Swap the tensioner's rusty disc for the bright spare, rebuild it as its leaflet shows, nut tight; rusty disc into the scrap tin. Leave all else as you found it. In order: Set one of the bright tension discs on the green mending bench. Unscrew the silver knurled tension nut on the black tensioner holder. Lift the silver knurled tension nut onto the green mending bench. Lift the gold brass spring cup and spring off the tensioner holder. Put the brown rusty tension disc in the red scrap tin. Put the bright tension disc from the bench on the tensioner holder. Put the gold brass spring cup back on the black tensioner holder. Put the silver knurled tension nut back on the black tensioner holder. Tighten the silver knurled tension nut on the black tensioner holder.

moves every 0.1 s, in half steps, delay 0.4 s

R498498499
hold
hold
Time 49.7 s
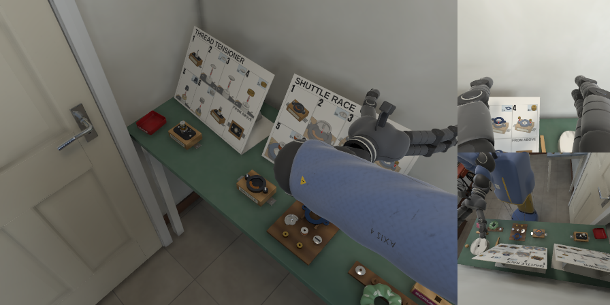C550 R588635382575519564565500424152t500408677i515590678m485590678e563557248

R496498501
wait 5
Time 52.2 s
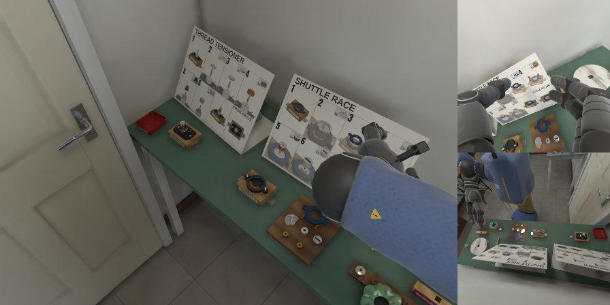C550 R578650365552560561537549421069t500446677i515537667m485537667e590564230

R486526479497512530500t500510492i500497500m500497500e538526485
R488528477497514530500t500507497e538526487
R486530477495516530500t500506500e538528493
R488532477495518530500t500505500e537530497
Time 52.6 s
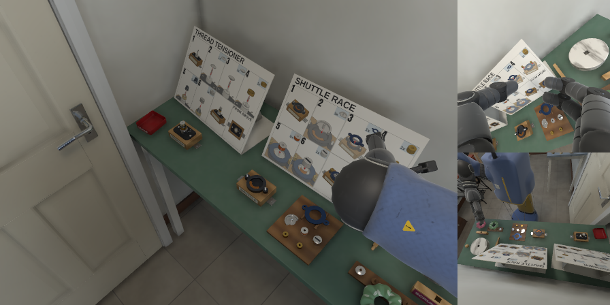C550 R575656359541571557517556419041t500462664i515526660m485526660e599569226

R490536480493518529500e536532499
R490536480491518529500t500504499i500498499m500498499
R490538480491520527500t500502500i500499500m500499500
R492540480490522526500t500502499i500498499m500498499
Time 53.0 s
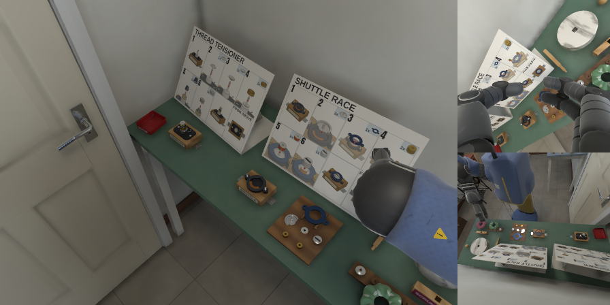C550 R572663354530580551495555417030t500471659i515524660m485524660e607574224

R493542481488522524500t500500501i500501500m500501500
R495544484487524521500
R495546484485524520500
R497548484484524518500e518528523
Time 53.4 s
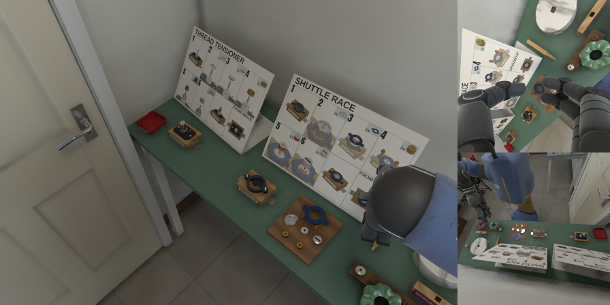C550 R570672349520588543471547417025t500475658i515523660m485523660e614580224

R499548485484526516500t500500499e513524525
R497548489485526514500e510522528
R497548489484526512500e498508527
R497550489482526509500e488498525
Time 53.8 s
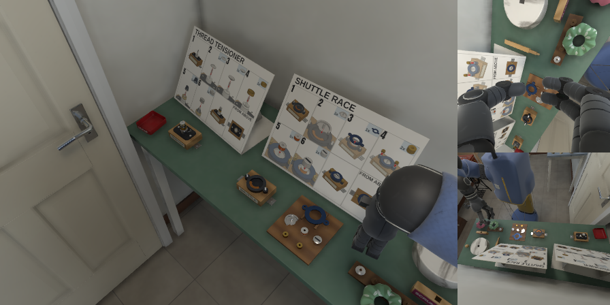C550 R570683345511594531449533420026t500475659i515524660m485524660e619587228

R499548489482524509500e494506525
R500548487484524510500e505522529
R501546490485522508500
R501540492488520505500
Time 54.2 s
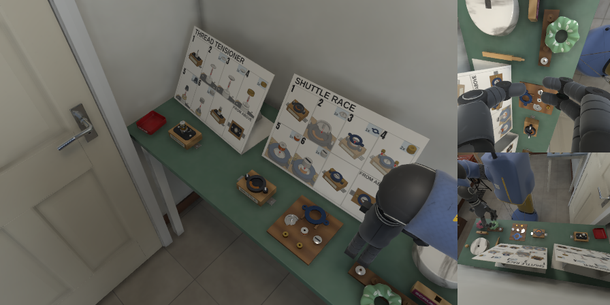C550 R570694342506598518432518429026t500475658i515524660m485524660e620590233

R498536493491516503500
R496534494491512503500
R497530497493508502500
R498526499
